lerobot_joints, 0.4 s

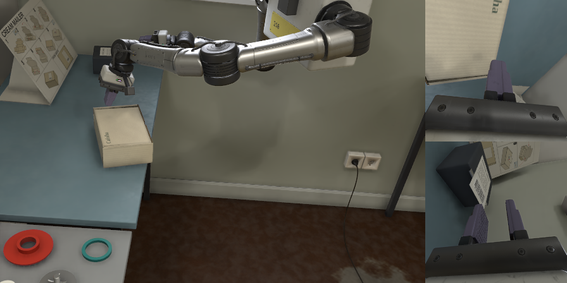R joints -21 15 32 110 13 -17 100, 386 -566 125, 88 -44 -14, 13 -7 99, 30. L joints 78 -5 -97 54 66 -68 -30, 643 -99 161, 34 -4 -94, 94 -9 34, 0. Torso joints 395. Base. Camera 956 1243 965, -38 -73 -57, -91 40 10
{"right_j1.pos": -20.6, "right_j2.pos": 14.9, "right_j3.pos": 32.3, "right_j4.pos": 109.9, "right_j5.pos": 13.2, "right_j6.pos": -17.1, "right_j7.pos": 100.3, "right_grip.pos": 32, "left_j1.pos": 78.0, "left_j2.pos": -5.1, "left_j3.pos": -96.9, "left_j4.pos": 54.3, "left_j5.pos": 66.0, "left_j6.pos": -67.5, "left_j7.pos": -29.5, "left_grip.pos": 0, "t1.pos": 395.5, "forward.pos": 0.0, "left.pos": 0.0, "turn_left.pos": 0.0}

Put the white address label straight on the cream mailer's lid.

{"right_j1.pos": -17.6, "right_j2.pos": 16.5, "right_j3.pos": 30.6, "right_j4.pos": 102.4, "right_j5.pos": 13.7, "right_j6.pos": -12.8, "right_j7.pos": 99.5, "right_grip.pos": 32, "left_j1.pos": 78.0, "left_j2.pos": -5.2, "left_j3.pos": -96.9, "left_j4.pos": 54.2, "left_j5.pos": 66.0, "left_j6.pos": -67.5, "left_j7.pos": -29.6, "left_grip.pos": 0, "t1.pos": 395.5, "forward.pos": 0.0, "left.pos": 0.0, "turn_left.pos": 0.0}
